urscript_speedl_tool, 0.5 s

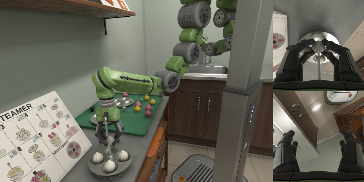R 437 278 1452, 0 100 0, -73 0 -69, 126, tips 18 -74 147, 18 74 147, -18 74 147, -18 -74 147. L -127 410 570, 0 99 -10, 100 0 0, 18, tips 18 16 146, 18 -18 146, -18 -16 146, -18 16 146. Base. Camera 490, -2 33 94, 100 5 0

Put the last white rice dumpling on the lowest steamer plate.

speedl(in_tool([0.000, 0.000, 0.000, 0.00, 0.00, 0.00]), a=5) # right
rq_move(0) # right
set_thumb([0.000, 0.000, 0.000]) # right
set_index([0.000, 0.000, 0.000]) # right
set_middle([0.000, 0.000, 0.000]) # right
set_ring([0.000, 0.000, 0.000]) # right
speedl(in_tool([0.004, -0.001, 0.049, 0.00, 0.00, 0.00]), a=5) # left
rq_move(226) # left
set_thumb([-0.001, 0.004, 0.001]) # left
set_index([0.000, -0.001, 0.002]) # left
set_middle([0.000, -0.002, 0.001]) # left
set_ring([0.000, 0.001, 0.002]) # left
set_base([0.000, 0.000, 0.000])
